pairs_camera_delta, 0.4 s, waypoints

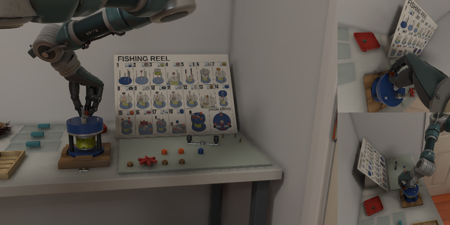R -237 -4 917, -1 97 26, 56 -21 80, 7, tips 15 35 124, 24 56 126, 6 57 125, -10 42 57, -21 41 52. Base. Camera 361, 1 -97 -26

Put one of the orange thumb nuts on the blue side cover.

position x=+1 y=+1 z=+0 rotation rx=+0.0 ry=+0.7 rz=+0.1 grip=+2 thumb thumb_x=+0 thumb_y=-1 thumb_z=+0 index index_x=+0 index_y=+1 index_z=+0 middle middle_x=+0 middle_y=+1 middle_z=+0 ring ring_x=+0 ring_y=+0 ring_z=+0 little little_x=+0 little_y=+0 little_z=+0 | base forward=+0 left=+0 turn_left=+0.0
